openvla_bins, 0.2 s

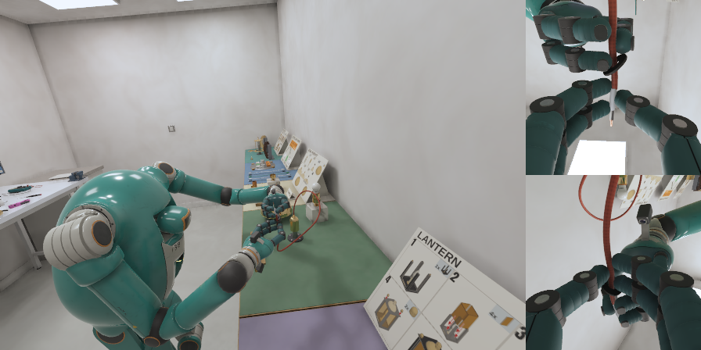R 41 167 758, 49 -35 80, -86 -5 51, 2, tips 0 -12 146, 12 7 148, -12 7 147. L 40 116 760, -6 18 -98, 97 -21 -10, 1, tips 0 9 147, 12 -9 148, -12 -9 147. Base. Camera 643, -10 -95 -30

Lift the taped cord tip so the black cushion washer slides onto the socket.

128 128 128 128 128 128 0 128 121 130 128 135 129 128 135 129 128 128 128 128 128 128 0 128 128 128 128 128 128 128 128 128 128 128 128
